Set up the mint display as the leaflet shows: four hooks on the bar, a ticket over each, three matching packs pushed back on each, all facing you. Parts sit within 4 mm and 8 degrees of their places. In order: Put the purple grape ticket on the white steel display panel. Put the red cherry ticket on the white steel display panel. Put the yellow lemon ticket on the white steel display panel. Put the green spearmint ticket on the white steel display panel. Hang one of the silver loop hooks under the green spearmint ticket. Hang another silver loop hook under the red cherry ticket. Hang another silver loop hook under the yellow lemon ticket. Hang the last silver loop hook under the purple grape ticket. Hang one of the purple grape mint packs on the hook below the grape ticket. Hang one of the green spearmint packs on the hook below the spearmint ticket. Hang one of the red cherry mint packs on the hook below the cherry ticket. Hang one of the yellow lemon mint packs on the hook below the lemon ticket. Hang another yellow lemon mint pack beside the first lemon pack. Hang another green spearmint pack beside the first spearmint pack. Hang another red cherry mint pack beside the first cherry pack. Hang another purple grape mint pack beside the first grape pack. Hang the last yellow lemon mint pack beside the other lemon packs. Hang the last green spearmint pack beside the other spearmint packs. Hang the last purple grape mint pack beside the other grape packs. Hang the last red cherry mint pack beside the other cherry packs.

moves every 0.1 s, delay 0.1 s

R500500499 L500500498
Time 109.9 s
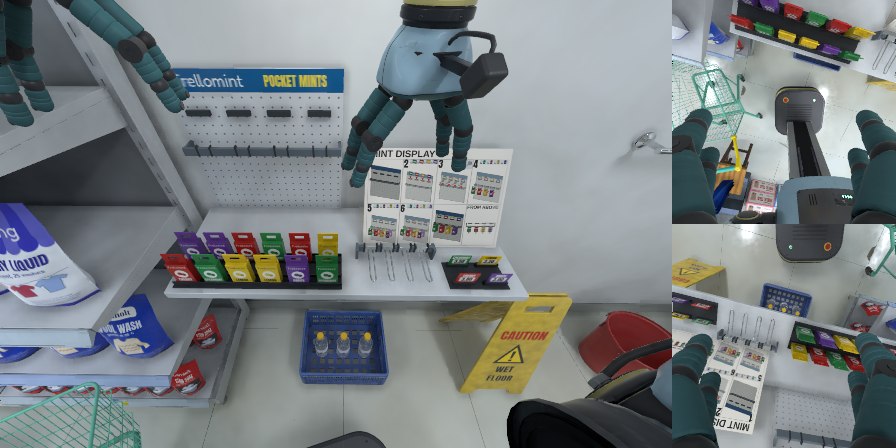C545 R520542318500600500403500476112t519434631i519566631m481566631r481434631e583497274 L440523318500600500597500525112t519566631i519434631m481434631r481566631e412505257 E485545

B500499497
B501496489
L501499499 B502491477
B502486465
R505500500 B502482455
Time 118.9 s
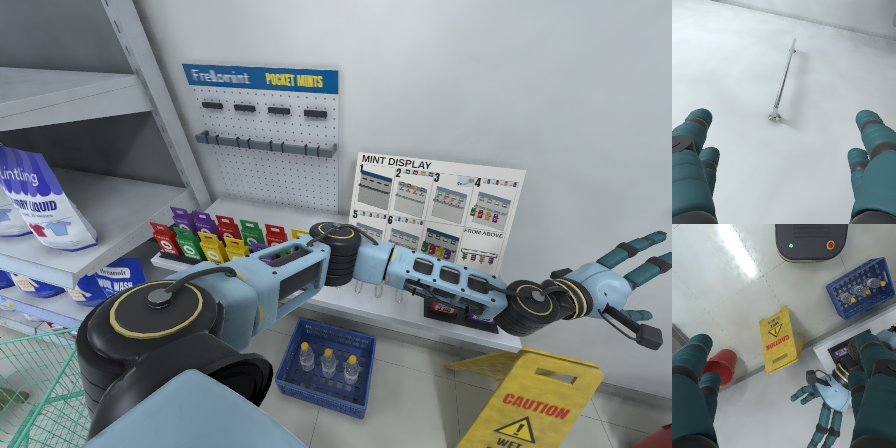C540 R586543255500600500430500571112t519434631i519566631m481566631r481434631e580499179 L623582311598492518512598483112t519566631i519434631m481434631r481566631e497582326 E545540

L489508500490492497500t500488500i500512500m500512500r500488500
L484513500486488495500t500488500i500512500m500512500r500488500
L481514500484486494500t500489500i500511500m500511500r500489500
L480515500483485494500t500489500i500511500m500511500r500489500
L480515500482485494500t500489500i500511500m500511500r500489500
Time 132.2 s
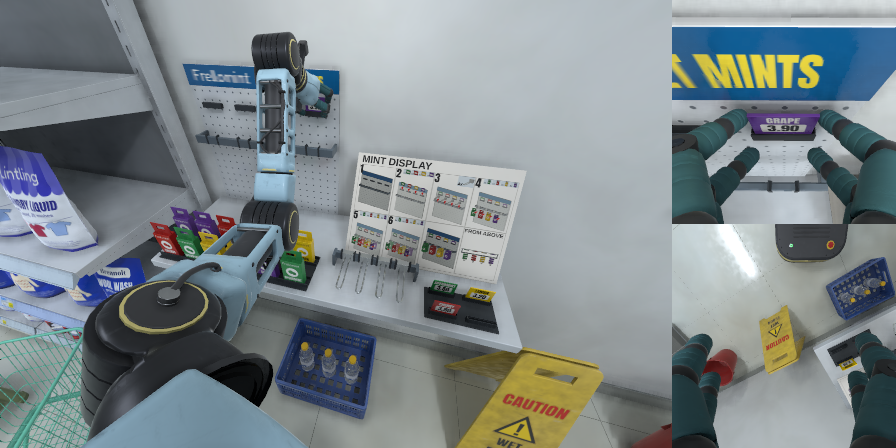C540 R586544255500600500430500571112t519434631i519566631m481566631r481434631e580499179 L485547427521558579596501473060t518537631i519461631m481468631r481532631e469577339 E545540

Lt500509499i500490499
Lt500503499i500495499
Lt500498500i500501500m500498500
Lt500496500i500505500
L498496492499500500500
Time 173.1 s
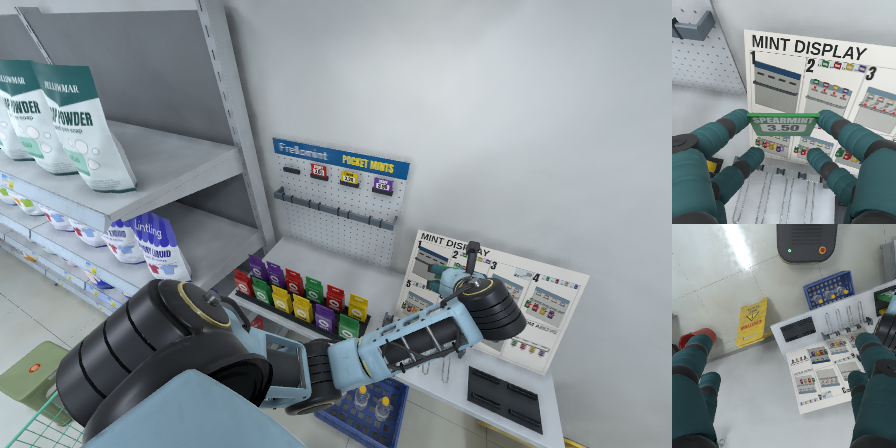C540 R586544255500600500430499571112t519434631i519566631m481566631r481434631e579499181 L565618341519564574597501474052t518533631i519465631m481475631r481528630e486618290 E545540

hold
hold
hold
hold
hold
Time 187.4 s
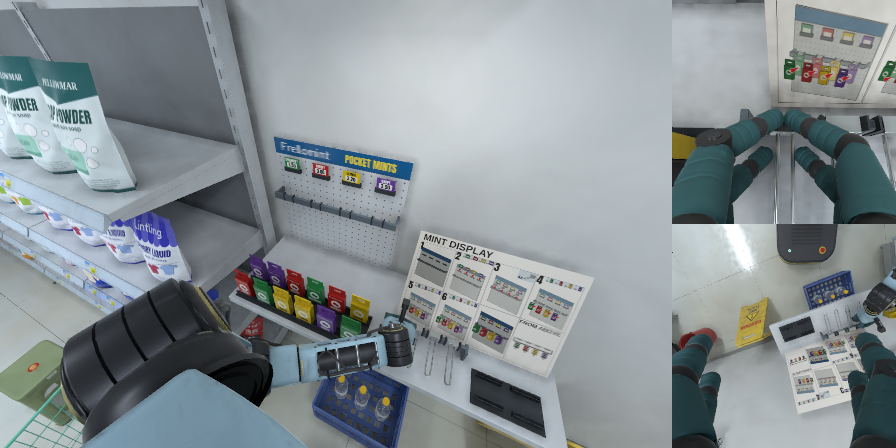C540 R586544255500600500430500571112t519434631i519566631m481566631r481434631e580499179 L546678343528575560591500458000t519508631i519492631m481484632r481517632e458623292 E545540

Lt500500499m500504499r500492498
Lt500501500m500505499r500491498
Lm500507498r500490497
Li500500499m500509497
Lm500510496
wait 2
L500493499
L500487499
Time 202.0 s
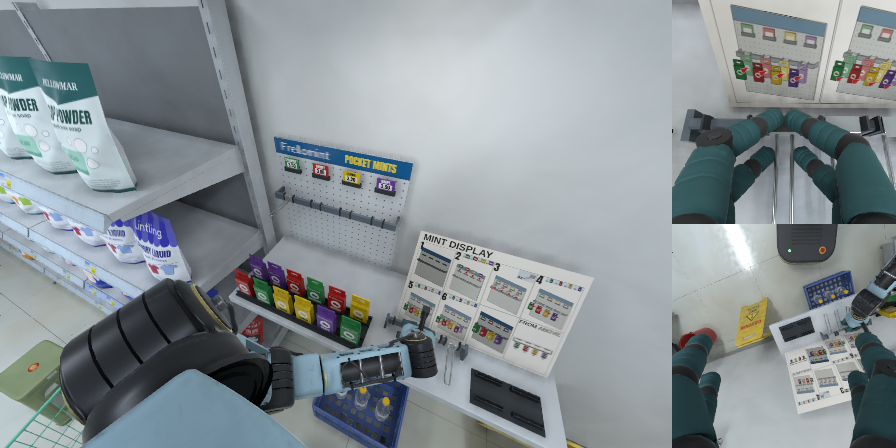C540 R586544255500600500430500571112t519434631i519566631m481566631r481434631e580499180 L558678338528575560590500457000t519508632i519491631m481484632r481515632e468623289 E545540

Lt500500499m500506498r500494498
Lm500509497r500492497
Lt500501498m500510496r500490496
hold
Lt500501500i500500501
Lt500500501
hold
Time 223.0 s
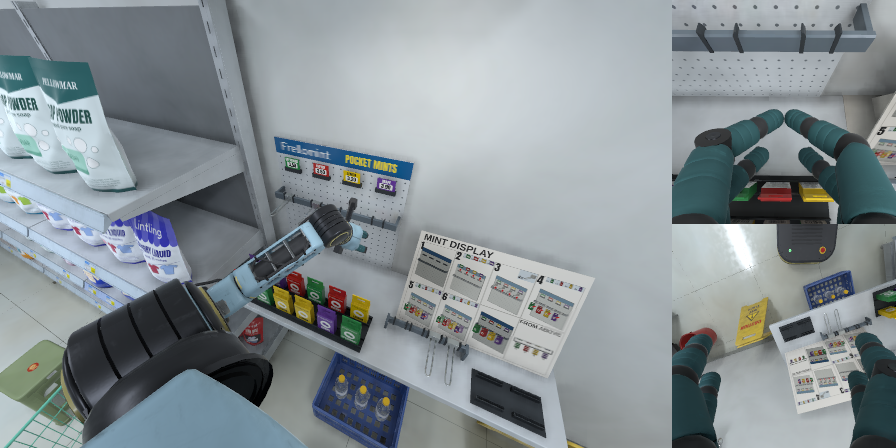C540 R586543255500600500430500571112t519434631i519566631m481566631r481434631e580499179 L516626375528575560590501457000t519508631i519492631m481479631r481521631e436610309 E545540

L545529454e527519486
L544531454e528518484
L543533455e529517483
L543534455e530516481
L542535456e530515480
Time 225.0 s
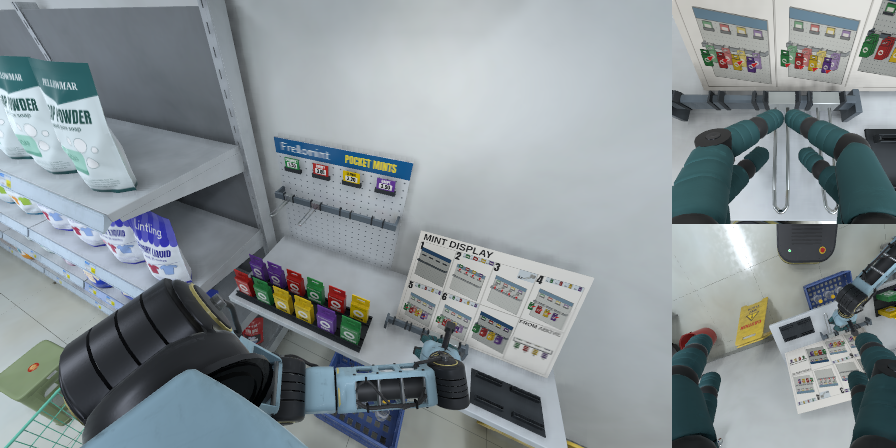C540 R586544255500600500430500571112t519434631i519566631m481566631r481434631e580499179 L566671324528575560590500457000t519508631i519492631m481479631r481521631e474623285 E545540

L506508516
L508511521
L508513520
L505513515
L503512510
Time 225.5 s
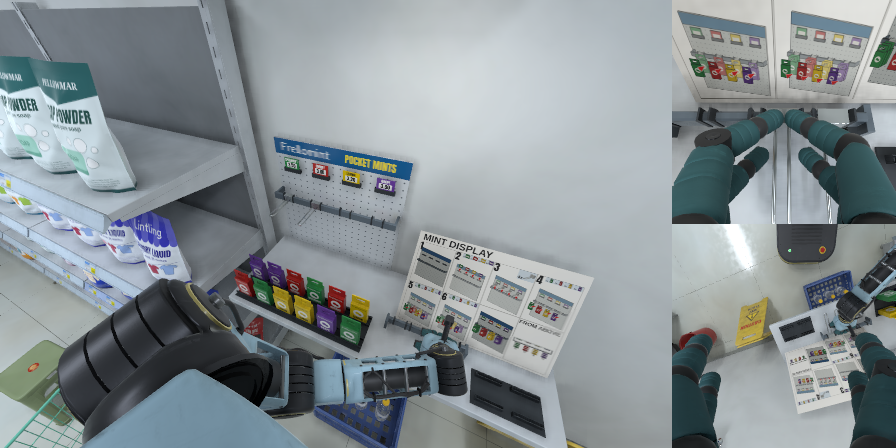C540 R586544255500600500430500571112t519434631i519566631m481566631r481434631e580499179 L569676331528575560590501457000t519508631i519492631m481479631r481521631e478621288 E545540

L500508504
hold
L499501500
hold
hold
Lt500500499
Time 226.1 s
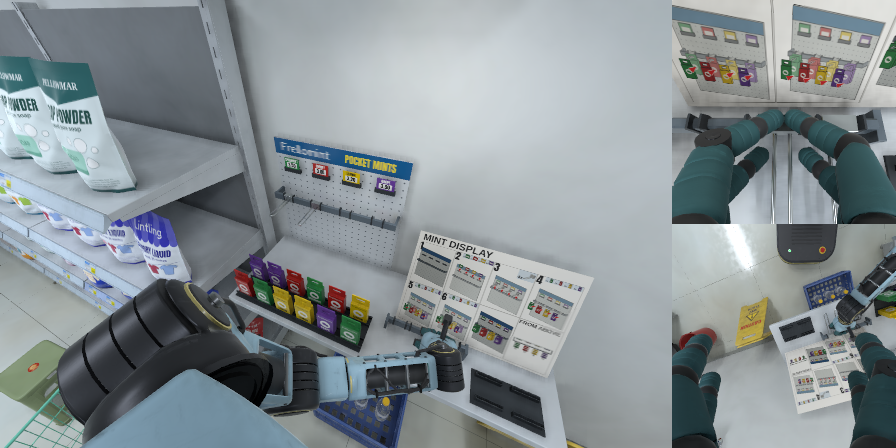C540 R586544255500600500430500571112t519434631i519566631m481566631r481434631e580499179 L569678332528575560590500457000t519508631i519492631m481479631r481521631e480621288 E545540

Lt500501499m500505500r500495500
hold
Lm500505500
Lt500500501i500499501m500506500r500495500
Lr500496500
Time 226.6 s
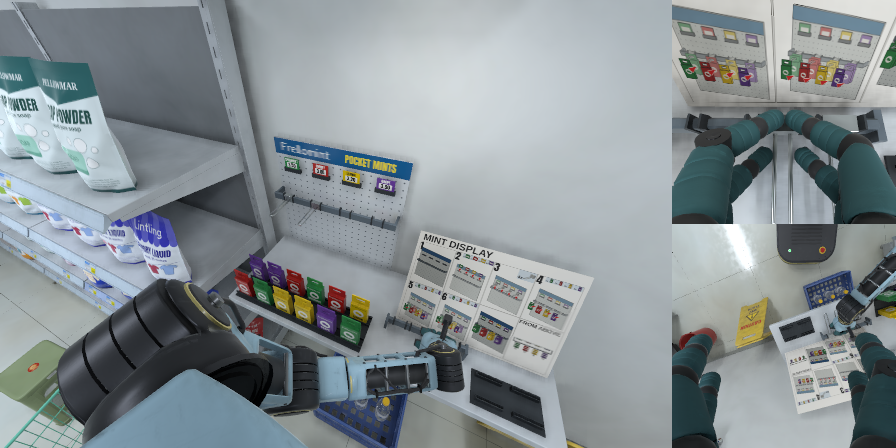C540 R586544255500600500430500571112t519434631i519566631m481566631r481434631e580499179 L569678332528575560590500457000t519509630i519492631m481483631r481516631e480621288 E545540

Lm500505500
Lt500499500i500498501m500506499r500494499
Lm500507498
Li500498501m500509497r500493499
Lt499499500i500497501m500510497
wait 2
L499494500t500501500i500501499m500504498r500497498
L499488500t501502500i500502499m500507497r500498498
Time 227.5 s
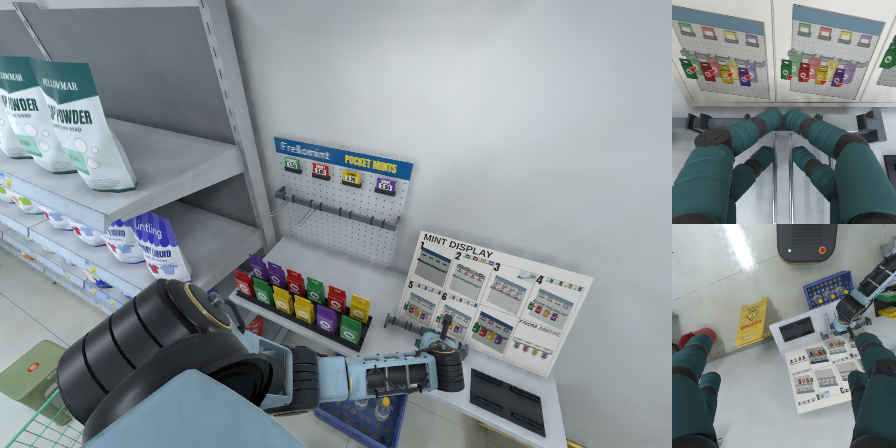C540 R586544255500600500430500571112t519434631i519566631m481566631r481434631e580499180 L569678332528575560590501457001t518507631i519491632m481484632r481515632e479621288 E545540

L500483500m500508497
L499480500t501500500i500501500m500510497r500495498
L500476499t500499500r500492497e498500504
L499472499m500504499r500495499e498500505
L500468500m500497501r500499500e499499505
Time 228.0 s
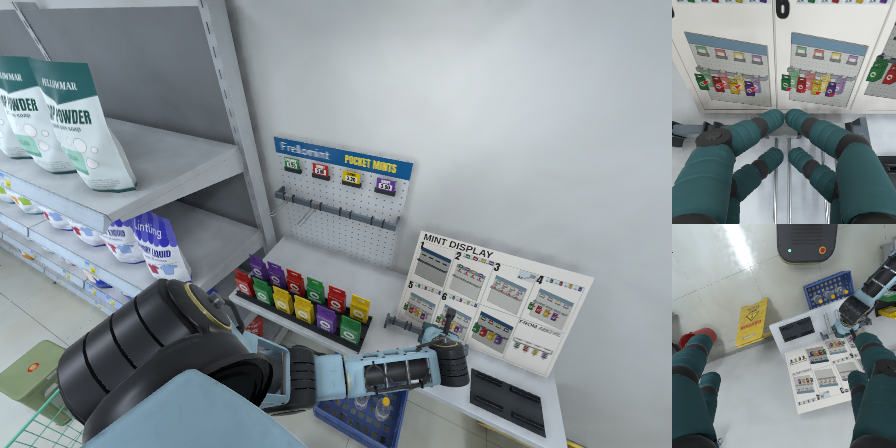C540 R586543255500600500430500571112t519434631i519566631m481566631r481434631e580499179 L569669332528575560590500457000t519508631i519492631m481493629r481510630e478621289 E545540

L499466500m500495501r500502501e500499504
L499475500m500495501r500503501
L499486500m500497501
hold
L499498500
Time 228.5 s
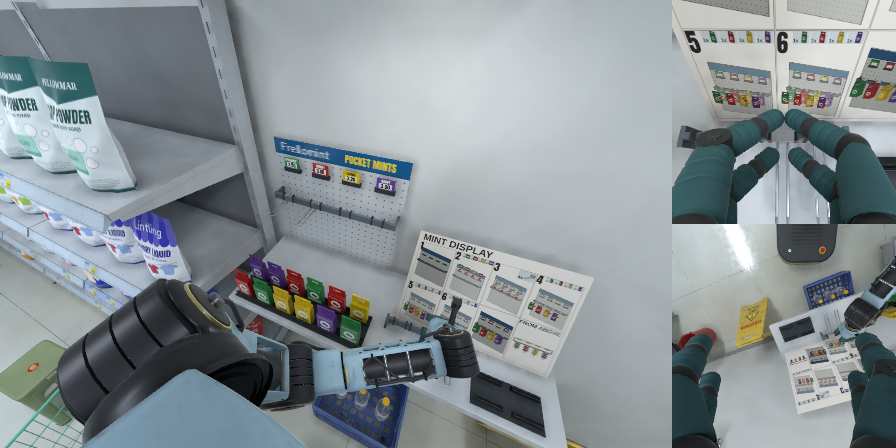C540 R586543255500600500430500571112t519434631i519566631m481566631r481434631e580499179 L569660332528575560590500457000t519508631i519492631m481488631r481512631e478621290 E545540

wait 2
Lm500495500r500505500
hold
Lm500495500r500505500
Lm500494500r500506500
hold
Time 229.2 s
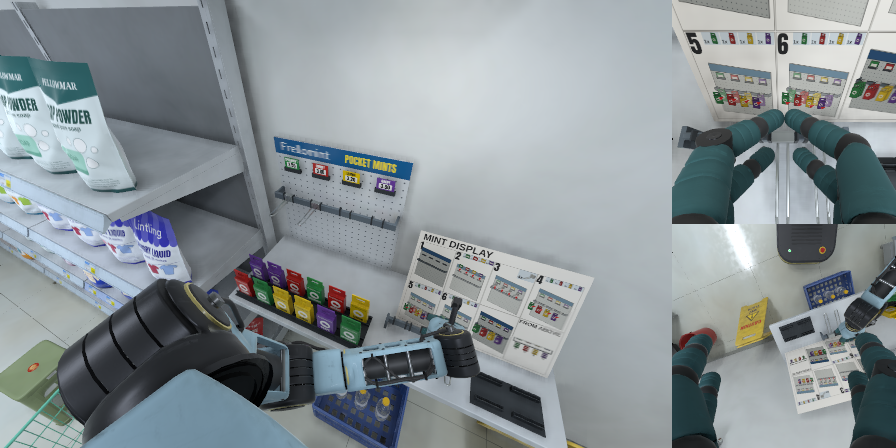C540 R586543255500600500430500571112t519434631i519566631m481566631r481434631e580499179 L569660332528575560590500457000t519508631i519492631m481483631r481517631e478621290 E545540

hold
hold
hold
hold
L499514500
L499528500
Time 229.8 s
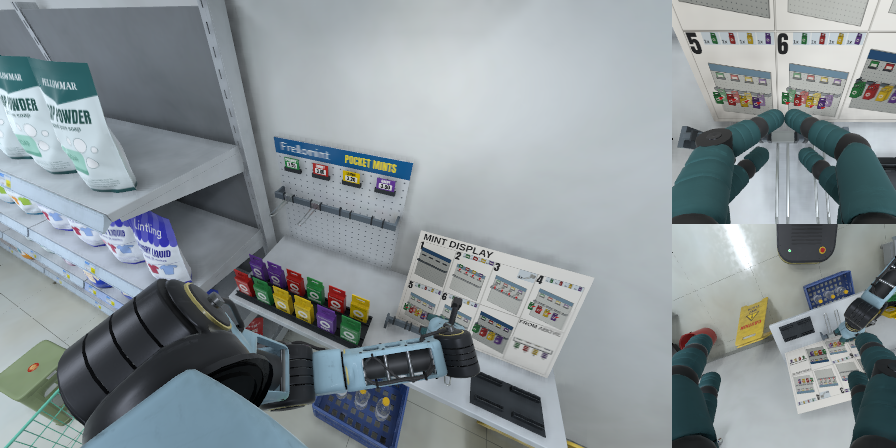C540 R586543255500600500430500571112t519434631i519566631m481566631r481434631e580499179 L569660332528575560590500457000t519508631i519492631m481479631r481521631e478621290 E545540

L498539500
L498540500
L498535500
L498526499
L498515499
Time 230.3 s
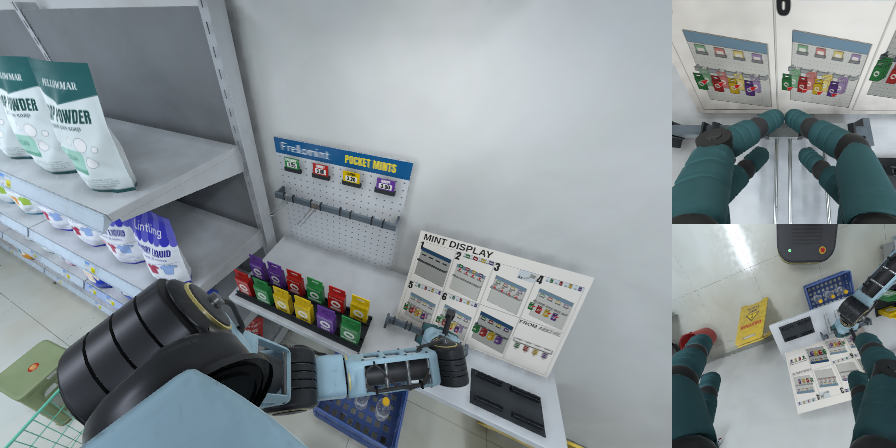C540 R586543255500600500430500571112t519434631i519566631m481566631r481434631e580499179 L569675333528575560590501457000t519508631i519492631m481479631r481521631e479621288 E545540

hold
L499502500
hold
L499500500
Li500499500
Lm500506501r500494501
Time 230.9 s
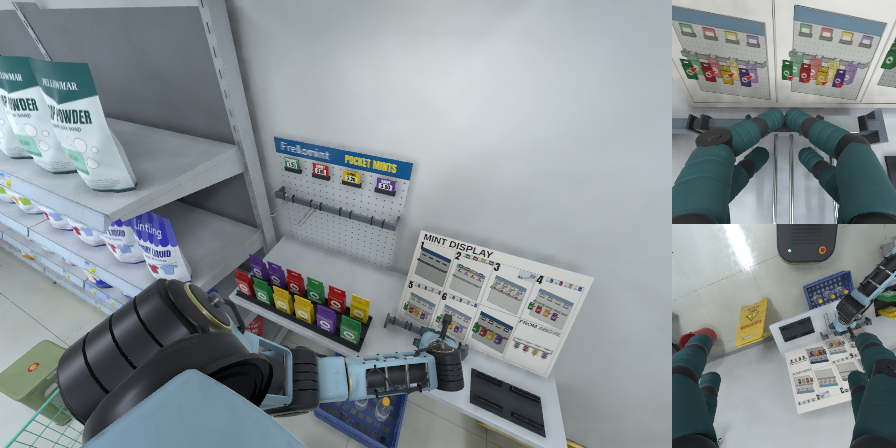C540 R586543255500600500430500571112t519434631i519566631m481566631r481434631e580499179 L569678333528575560590500457000t519508631i519492631m481479631r481521631e479621288 E545540

hold
Lt499500500i500498500m500506500
Lm500507499r500493499
Lm500509498
Lt499501500i500501500r500491498
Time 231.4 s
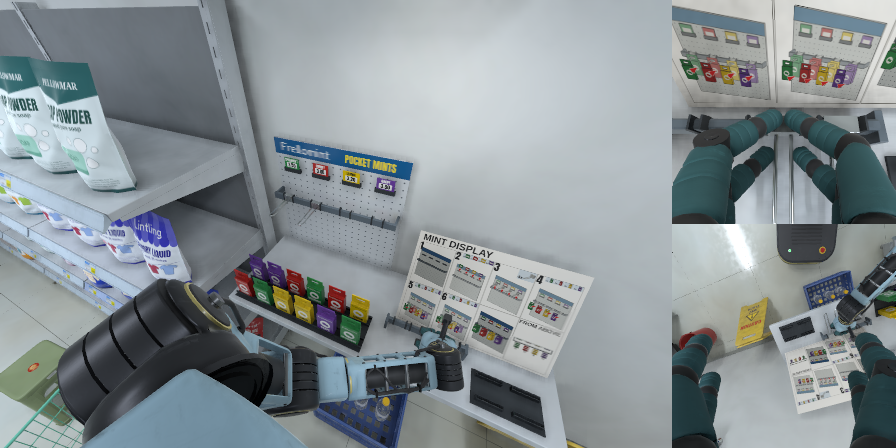C540 R586543255500600500430500571112t519434631i519566631m481566631r481434631e580499179 L569678333528575560590500457001t518508631i519490631m481485632r481515632e479621288 E545540

hold
Lr500491498
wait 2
L499498500
L499496500
L499494500
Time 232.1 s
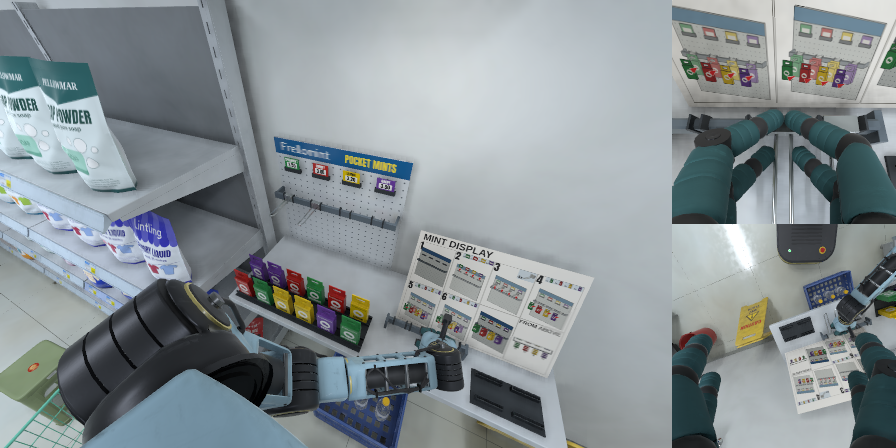C540 R586544255500600500430500571112t519434631i519566631m481566631r481434631e580499179 L569678333528575560590500457000t518508631i519492631m481485632r481515633e479621288 E545540

L499492500t501500500r500494497
L499491499r500492497e499499504
L499491499r500491496
L499490499r500488495
L499490499
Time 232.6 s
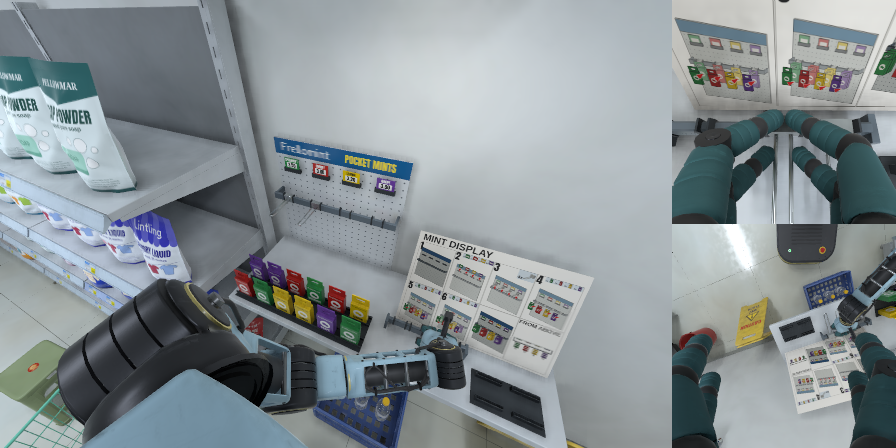C540 R586544255500600500430500571112t519434631i519566631m481566631r481434631e580499179 L569674333528575560590500457000t519509631i519492631m481484633r481514632e478621289 E545540

L499490500
L499488499
L498484499
L499478499
L499471500
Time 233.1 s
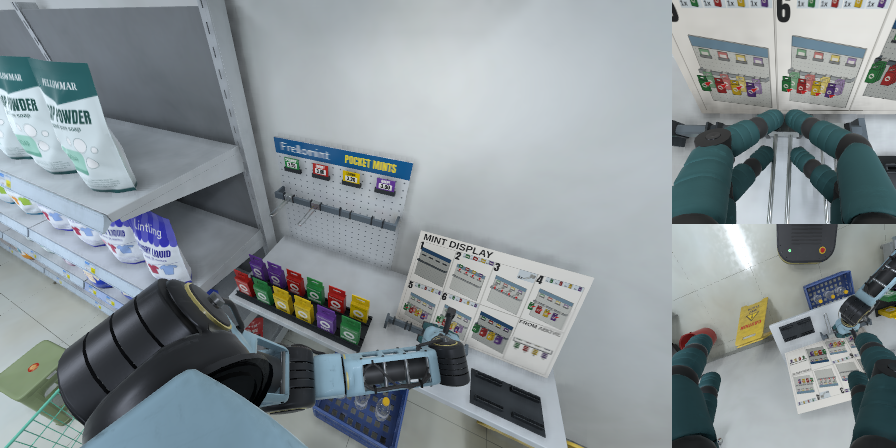C540 R586544255500600500430500571112t519434631i519566631m481566631r481434631e580499179 L569669332528575560590500457000t519509631i519492631m481484633r481513631e477621289 E545540

L499468500
L499475500
hold
L499495500
hold
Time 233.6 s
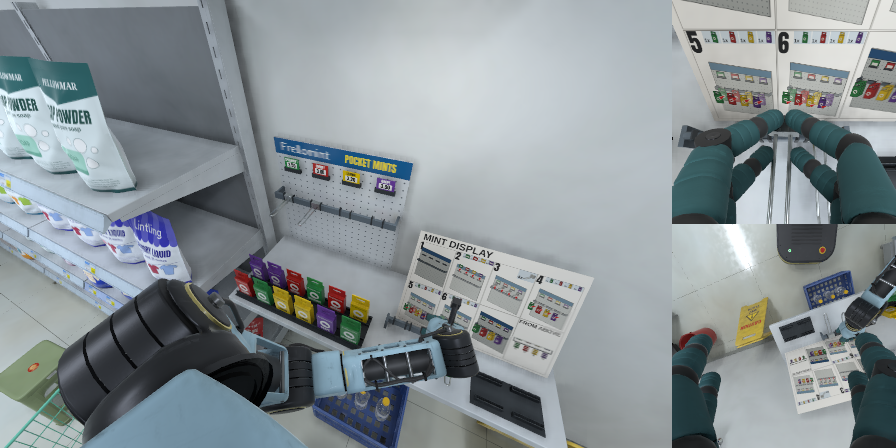C540 R586544255500600500430500571112t519434631i519566631m481566631r481434631e580499179 L569660332528575560590500457000t519509631i519492631m481483633r481513631e477621289 E545540

hold
L486491507e489501507
L473483514e477502511
L459475522e466503515
L453471526e462501515
L450469530499499500500e461499516
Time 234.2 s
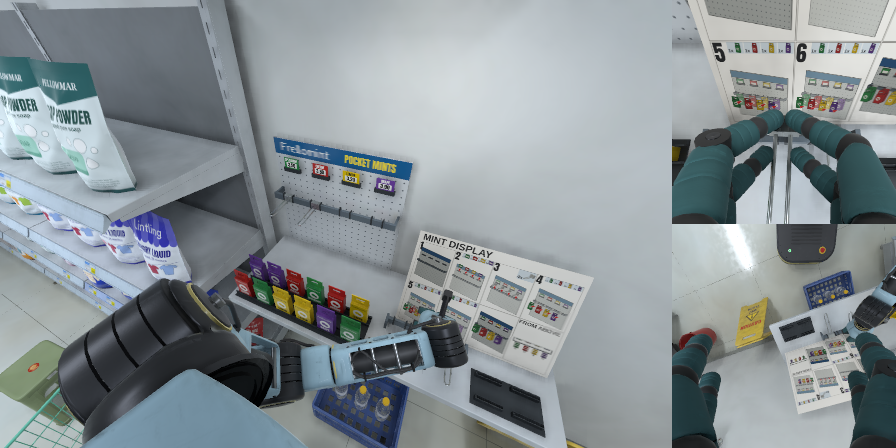C540 R586544255500600500430500571112t519434631i519566631m481566631r481434631e580499179 L560654337529575560590500457000t519509631i519492631m481483633r481513631e467622293 E545540

L450468532e462496517
L452468535e465493518
L454468537500500501500
L455468539
L457468541
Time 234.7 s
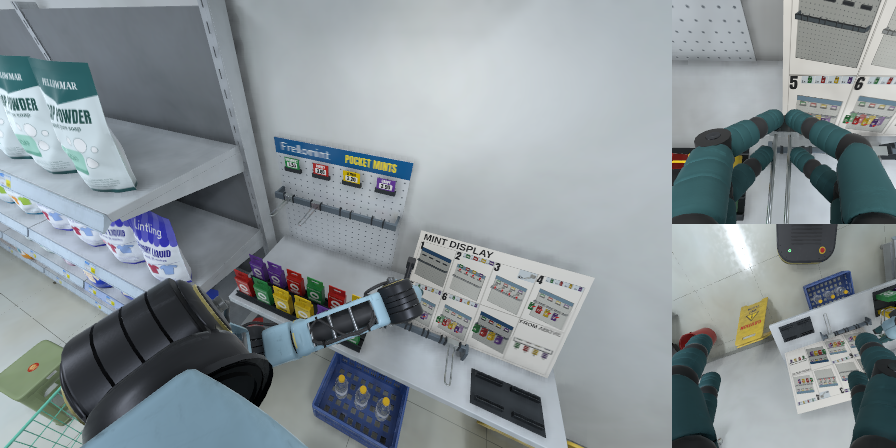C540 R586543255500600500430500571112t519434631i519566631m481566631r481434631e580499179 L541642351528576559590500457000t519509631i519492631m481483633r481513631e452619300 E545540

L458468543e475486521
L460469544e478484522
L462469546500500501500e481483522
L464470547e485483521
L465470549e488483521
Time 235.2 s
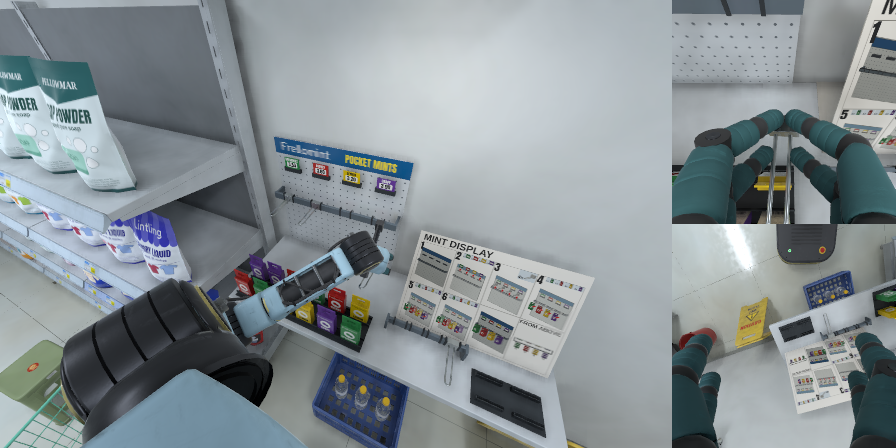C540 R586543255500600500430500571112t519434631i519566631m481566631r481434631e580499179 L524629370528576559590500457000t519509631i519492631m481483633r481513631e443613309 E545540

L467470549e491482521
L468471550e495481522
L470472551500499500500e498480523
L471472553
L474475552
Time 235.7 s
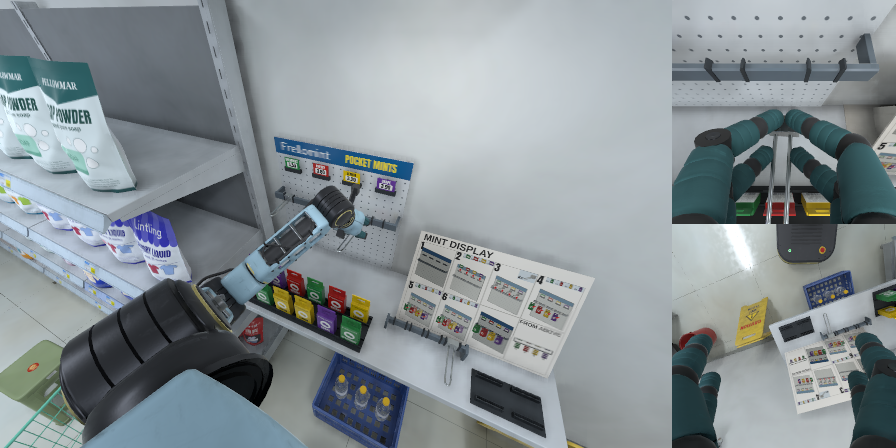C540 R586544255500600500430500571112t519434631i519566631m481566631r481434631e580499179 L511617392528577558590500457000t519509631i519492631m481483633r481513631e441605318 E545540

L483484548
L493495540
L499501525
L501502511
hold
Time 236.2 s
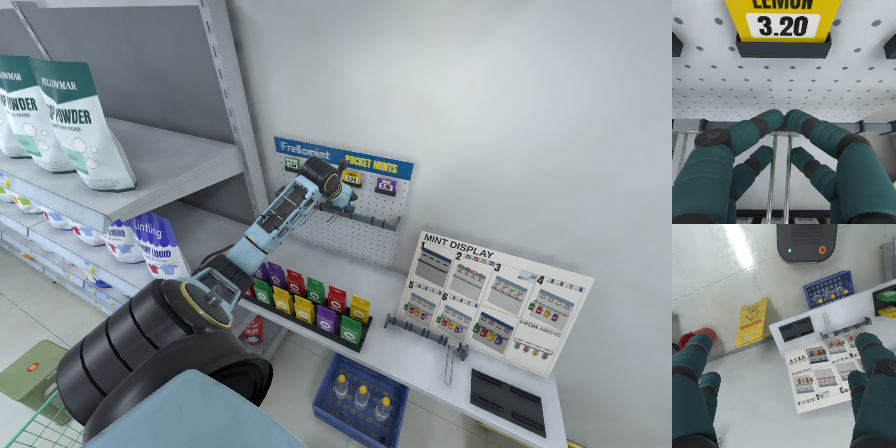C540 R586544255500600500430500571112t519434631i519566631m481566631r481434631e580499179 L506613409527577558590500457000t519509631i519492631m481483633r481513631e444600324 E545540

hold
hold
hold
hold
hold
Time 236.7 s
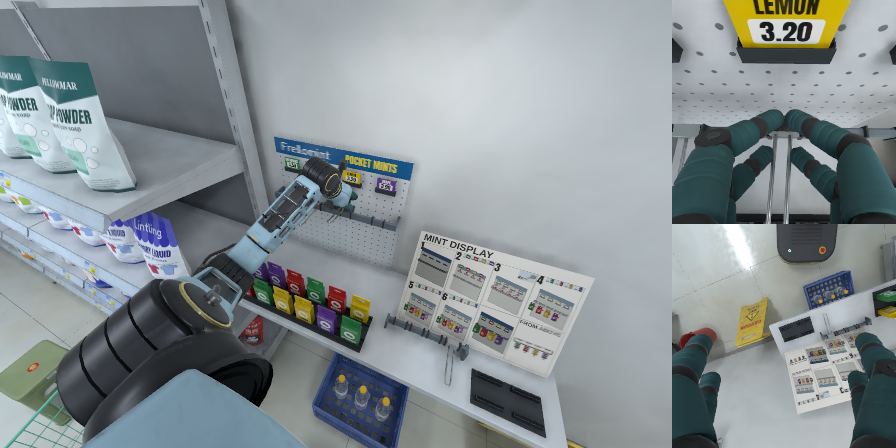C540 R586543255500600500430500571112t519434631i519566631m481566631r481434631e580499179 L506613409527576559590500457000t519509631i519492631m481483633r481513631e444601324 E545540

L501499498
hold
hold
hold
L501500498502499502500
L501502497504498504500
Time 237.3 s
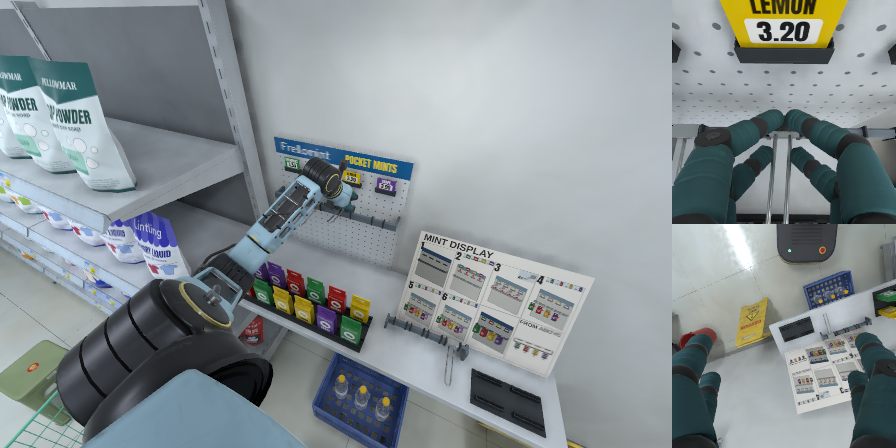C540 R586543255500600500430500571112t519434631i519566631m481566631r481434631e580499179 L506614409527576559590500457000t519509631i519492631m481483633r481513631e445601324 E545540

L502504496507496505500
L503505496508495506500
L503503496507496505500
hold
L500499498
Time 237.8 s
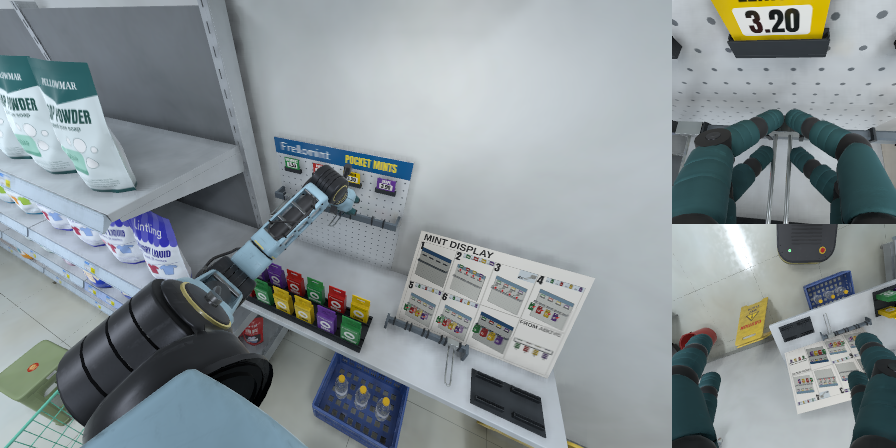C540 R586544255500600500430500571112t519434631i519566631m481566631r481434631e580499179 L507615409519572566592511463000t519509631i519492631m481483633r481513631e445602322 E545540

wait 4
L499499499
hold
hold
L499503499
L499506499
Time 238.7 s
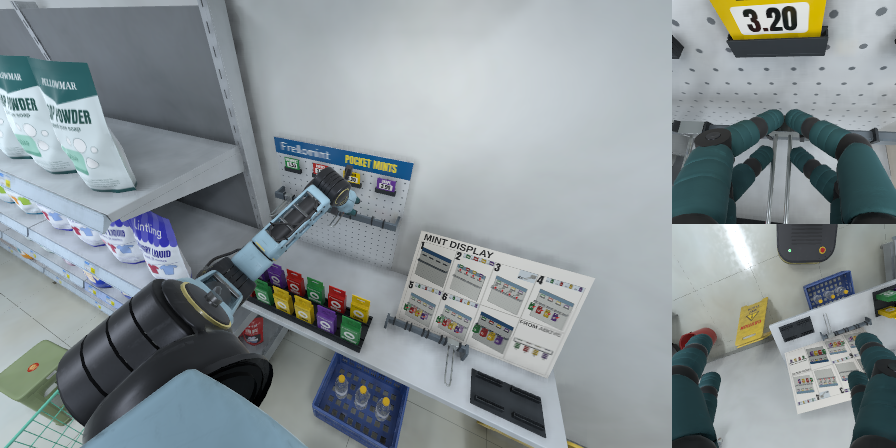C540 R586544255500600500430500571112t519434631i519566631m481566631r481434631e580499179 L507615409518572567592511463000t519509631i519492631m481483633r481513631e445602322 E545540

L499510499
L499511499
L499511498
L500511498
L500511498
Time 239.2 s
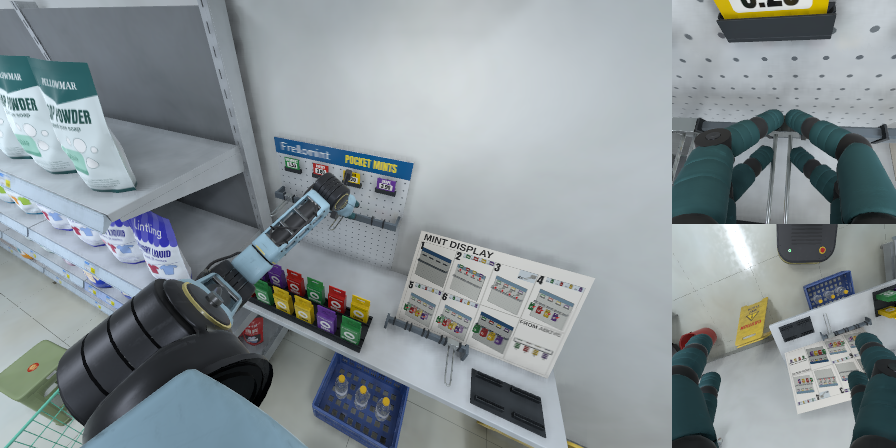C540 R586544255500600500430500571112t519434631i519566631m481566631r481434631e580499179 L507620409518572567592511463000t519509631i519492631m481483633r481513631e444604321 E545540

L500510498
L500507499
hold
hold
L499500499r500497500
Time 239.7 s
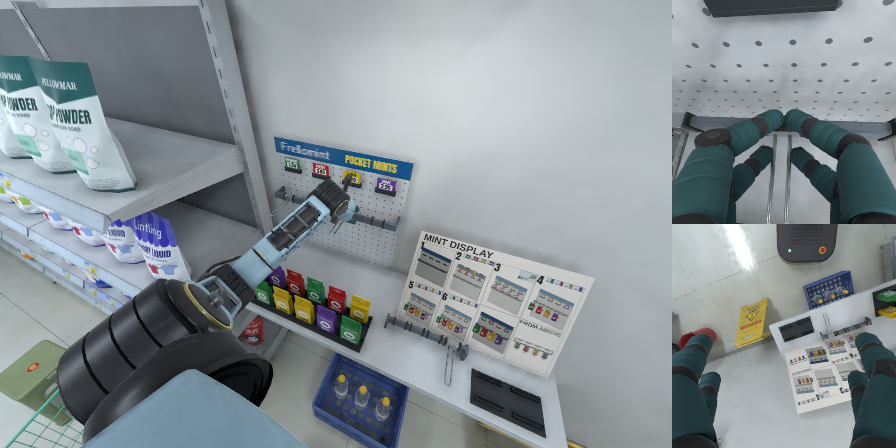C540 R586544255500600500430500571112t519434631i519566631m481566631r481434631e580499179 L507623409518572567592511463000t519508631i519492631m481483633r481513631e444605320 E545540

Lt499499501r500495500
Lr500494499
Lm500495500r500505499
Lt498500500m500492500
hold
Lt499501499m500496500r500506499
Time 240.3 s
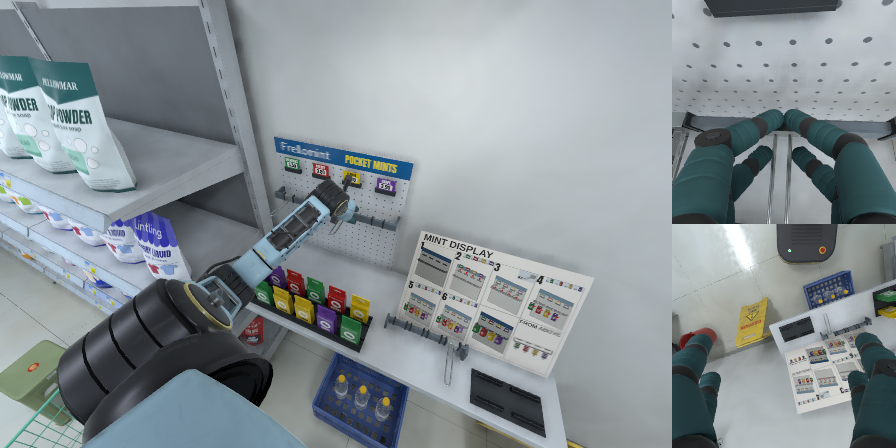C540 R586544255500600500430500571112t519434631i519566631m481566631r481434631e580499179 L507623409518572567592511463000t518507631i519492631m481479633r481517631e444604320 E545540

Lt500502499m500501500r500504500
Lt500503499m500503500r500502500
Lt501503500
Lt501503501m500502500
Lt501502503
Lm500501500
Lt500499503
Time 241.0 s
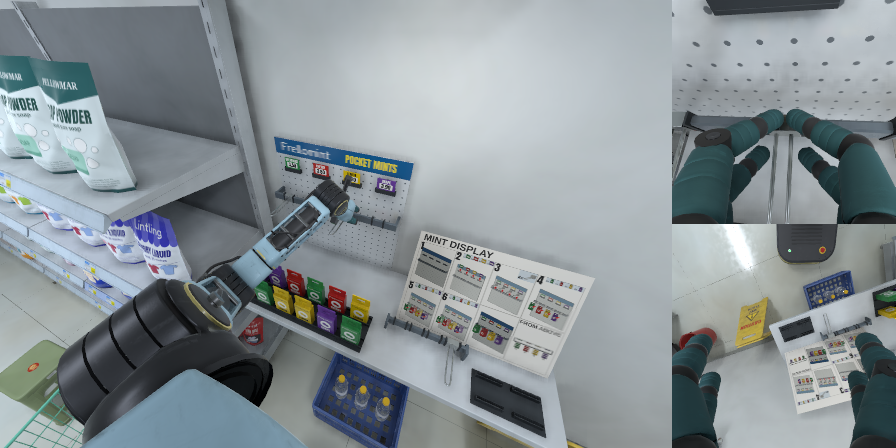C540 R586543255500600500430500571112t519434631i519566631m481566631r481434631e581499179 L507623409518572567592511463001t519509632i519492631m481480633r481521631e444605320 E545540

L500500499t499499502
Lt498498501
Lt497499499
L499500499499500500500t497500497
L497493498496503496500t498504497e495495504
L496483494493505492500t499506497e491493504
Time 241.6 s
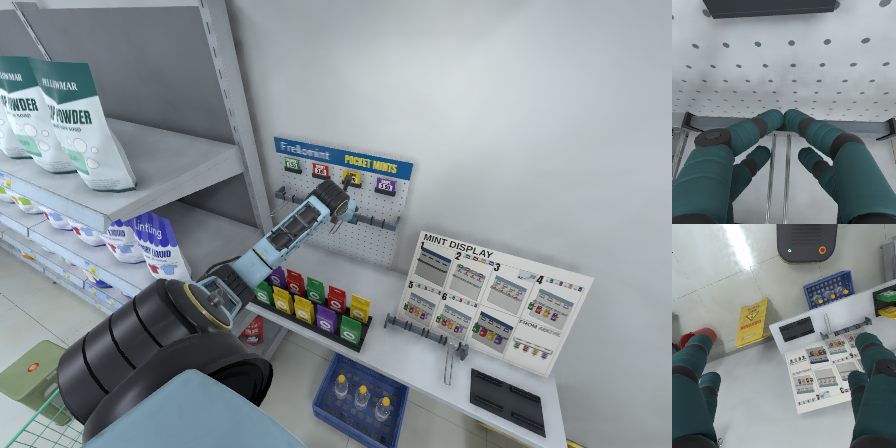C540 R586544255500600500430500571112t519434631i519566631m481566631r481434631e580499179 L507623409518572567592511463000t517507631i519492631m481480633r481521631e444604320 E545540

L493468483493505492500t501504498e485492502
L494462470495504494500t501500501m500499499
L506472457t501497502
L523489450t501497502
L537505447m500499499
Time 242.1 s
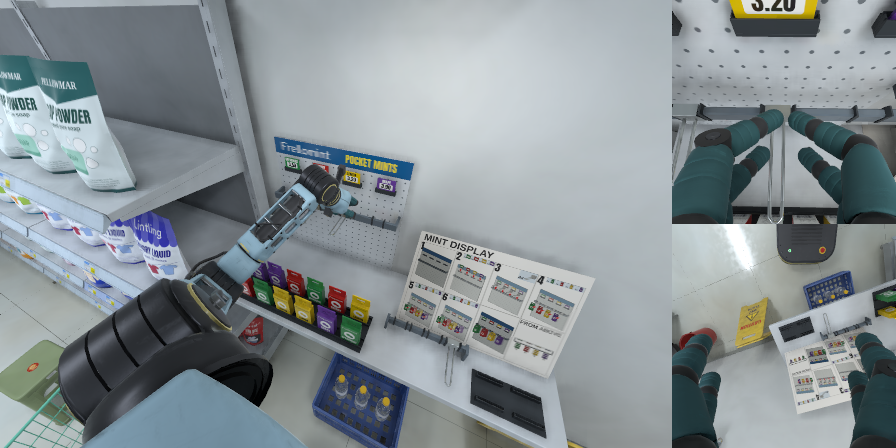C540 R586543255500600500430500571112t519434631i519566631m481566631r481434631e581499179 L507612399528574560590500457002t518510631i519492631m481480632r481521631e439604319 E545540

L544515447e516515490
L545520448r500501500e519516490
L545522449e521516489
L544525449e523517487
L543527450
